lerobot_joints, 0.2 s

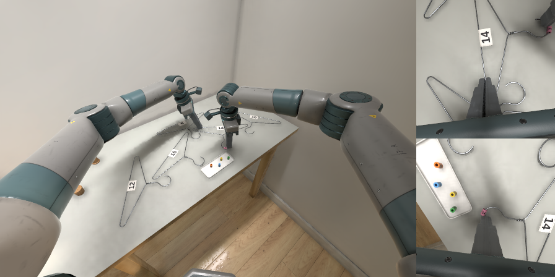R joints 86 11 -99 76 -95 84 -39, 676 -28 21, 2 -9 -100, 97 24 0, 0. L joints 75 22 -77 56 -90 73 -47, 797 129 16, 9 -36 -93, -97 -24 0, 1. Torso joints 661. Base. Camera 138 10 589, 70 8 -71, 11 -99 0
{"right_j1.pos": 86.3, "right_j2.pos": 11.2, "right_j3.pos": -99.1, "right_j4.pos": 75.6, "right_j5.pos": -94.5, "right_j6.pos": 83.6, "right_j7.pos": -38.6, "right_grip.pos": 0, "left_j1.pos": 75.1, "left_j2.pos": 22.4, "left_j3.pos": -76.7, "left_j4.pos": 55.9, "left_j5.pos": -90.1, "left_j6.pos": 72.6, "left_j7.pos": -46.5, "left_grip.pos": 1, "t1.pos": 660.9, "forward.pos": 0.0, "left.pos": 0.0, "turn_left.pos": 0.0}

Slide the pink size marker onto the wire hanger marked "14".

{"right_j1.pos": 85.9, "right_j2.pos": 10.2, "right_j3.pos": -98.7, "right_j4.pos": 73.7, "right_j5.pos": -93.2, "right_j6.pos": 84.7, "right_j7.pos": -20.2, "right_grip.pos": 0, "left_j1.pos": 74.9, "left_j2.pos": 22.4, "left_j3.pos": -76.7, "left_j4.pos": 55.8, "left_j5.pos": -90.1, "left_j6.pos": 72.5, "left_j7.pos": -46.6, "left_grip.pos": 0, "t1.pos": 662.2, "forward.pos": 0.0, "left.pos": 0.1, "turn_left.pos": 0.0}
